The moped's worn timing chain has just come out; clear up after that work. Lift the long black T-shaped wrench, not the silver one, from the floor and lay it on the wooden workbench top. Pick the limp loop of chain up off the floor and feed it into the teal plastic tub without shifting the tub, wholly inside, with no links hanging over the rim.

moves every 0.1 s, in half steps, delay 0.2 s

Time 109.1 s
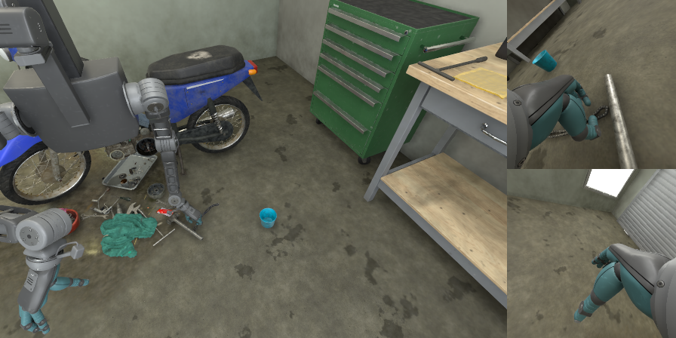C545 R380669298509600504456507411096t515488623i521606624m504606625r487607622e297619339 L406832459495600501404494527014t517473606i517433608m506456574r490460566e387697490

hold
hold
hold
L506516502502498508500
L512530505503496514500
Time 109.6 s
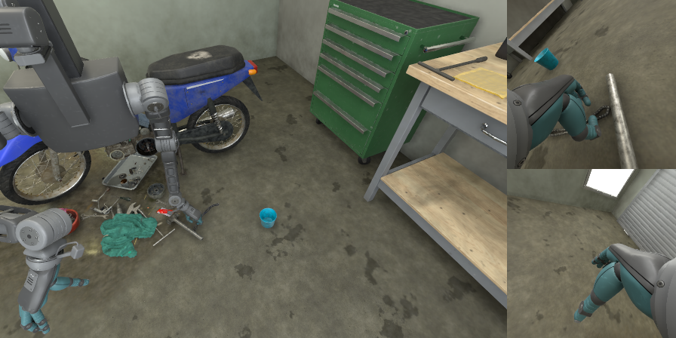C545 R380670298509600504456507411096t515488623i521606624m504606625r487607622e297619339 L406832459495600502404494527014t517473606i517433608m506456574r490460566e387697490

L512536501501498512500
L506532500502500506500
L502520500
L498508500
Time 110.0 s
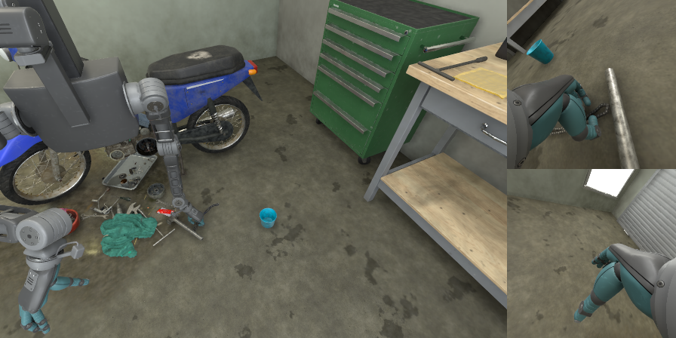C545 R380670298509599504456507411096t515488623i521606624m504606625r487607622e297619339 L408838459488599503404487526014t517473606i517433608m506456574r490460566e392700481

hold
hold
hold
L502502498
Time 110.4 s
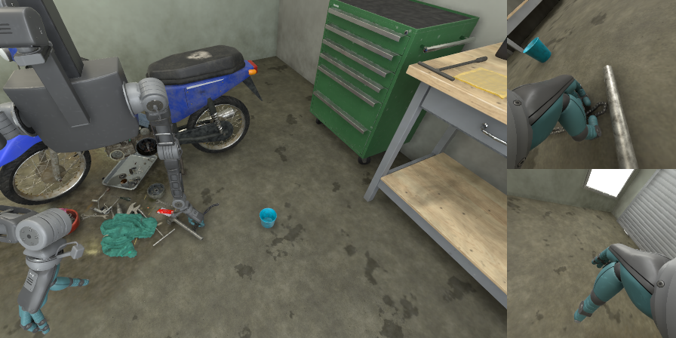C545 R380670298509600504456507411096t515488623i521606624m504606625r487607622e297619339 L407839460487599503404487526014t517473606i517433608m506456574r490460566e393700479

L502504500
L500504500
L498504502
L496504502
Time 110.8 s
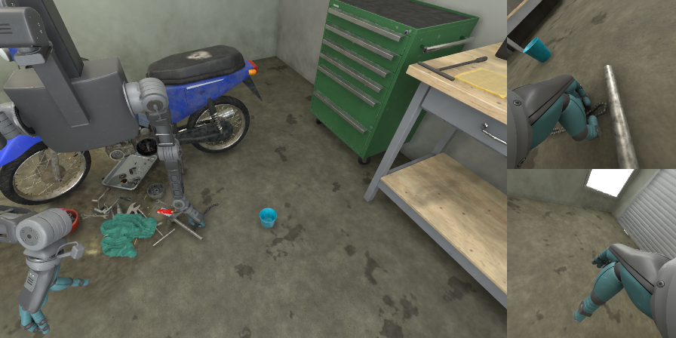C545 R380669298509600504456507411096t515488623i521606624m504606625r487607622e297619339 L408840459487599503404487526014t517473606i517433608m506456574r490460566e394701477

L498506500500498500500
L500506498500498502500
L500500498500500500500i500499500
L498498500
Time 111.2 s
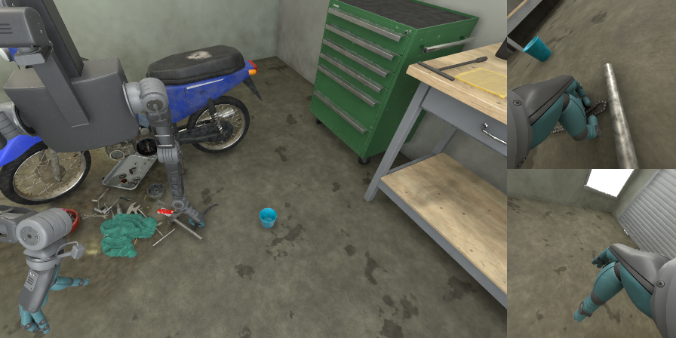C545 R380669298509599504456507411096t515488623i521606624m504606625r487607622e297619339 L408841460488599503404487525013t517473606i518434607m506456574r490460566e394701473

hold
hold
hold
hold
